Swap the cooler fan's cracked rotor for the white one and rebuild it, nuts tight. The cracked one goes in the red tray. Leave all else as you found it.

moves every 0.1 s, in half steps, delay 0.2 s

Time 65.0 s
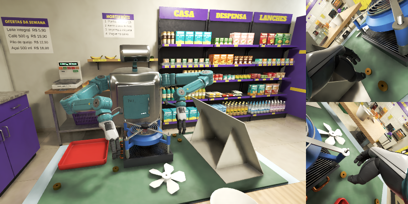C516 R457594399500600500542500409049t515515625i524579626m506579626e386561458 L541602461500600500496500600042t515482624i524425625m506425625e596535530

R533424538500520500500e528458485 L500440498500530500500
R548444555500520500500 L500440498500532500500
R557468567502520500500 L500440500500532500500
R565486571502518500500 L502440500500532500500
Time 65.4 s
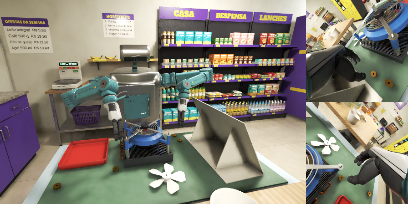C516 R464578406500600500528500404050t515515625i524579626m507580626e392553455 L540589461500600500519500598042t515482624i524425625m507425625e597531536

R566498573500518500500 L501444504500532500500
R566500575500516500500 L502452511502530500500
R564500575500516500500e564480495 L502462521500530500500
R562500573500514500500e560458498 L501474533500532500500
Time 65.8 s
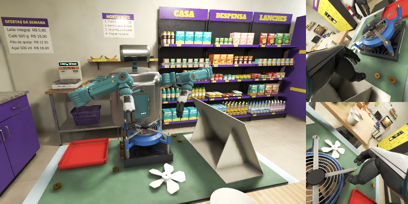C516 R478576422500600500515500401050t515514625i524579626m507580626e405552454 L541577462500600500541500591042t515482624i524425625m507425625e597530540

R551500560500512502500e553454501 L503486546500532500500
R539502545502510500500e542462503 L503494552500530500500
R523514527502508500500e522474503 L504500548502526500500
R510522512e506482501 L503500535502520500500
